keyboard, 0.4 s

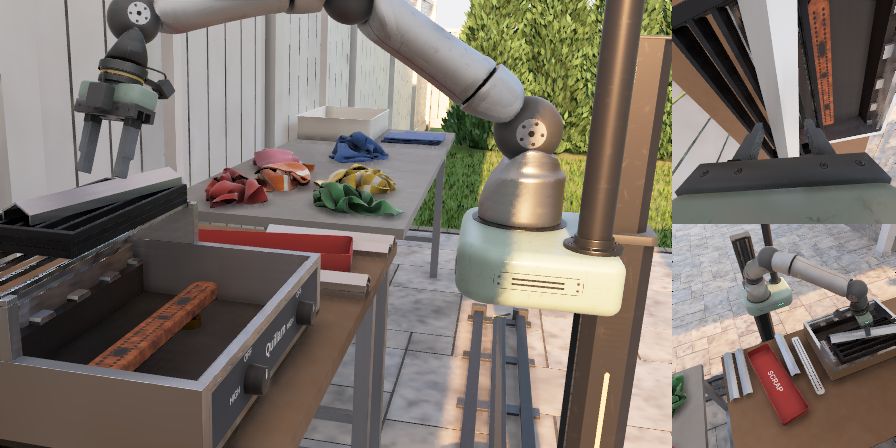R -332 191 1005, -16 94 -31, 90 0 -44, 58. Camera 441, 1 26 97, 100 -3 0

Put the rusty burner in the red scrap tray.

> d8 r27 s8 k1 e13 l1
